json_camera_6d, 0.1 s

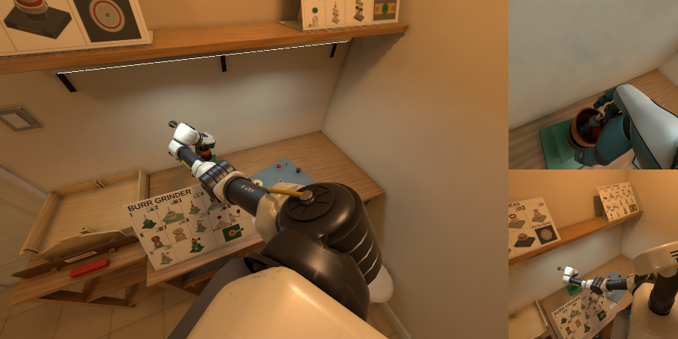R -260 -108 888, -19 54 82, 55 -63 55, 51, tips 15 2 124, 15 92 126, 6 43 68, -10 42 59, -22 41 53. Base. Head -55 49. Camera 772, 0 -66 -75
{"arm": {"position": [-0.260, -0.108, 0.888], "rotation": [-0.816, -0.549, 0.181, 0.548, -0.634, 0.546], "gripper": 0.051, "thumb": [0.015, 0.002, 0.124], "index": [0.015, 0.092, 0.126], "middle": [0.006, 0.043, 0.068], "ring": [-0.010, 0.042, 0.059], "little": [-0.022, 0.041, 0.053]}, "base": [0.000, 0.000, 0.000], "head": [-0.955, 0.847]}

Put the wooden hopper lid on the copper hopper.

{"arm": {"position": [-0.261, -0.111, 0.884], "rotation": [-0.816, -0.549, 0.181, 0.548, -0.634, 0.546], "gripper": 0.050, "thumb": [0.015, 0.002, 0.124], "index": [0.015, 0.092, 0.126], "middle": [0.006, 0.043, 0.072], "ring": [-0.010, 0.041, 0.063], "little": [-0.022, 0.040, 0.055]}, "base": [0.000, 0.000, 0.000], "head": [-0.955, 0.847]}
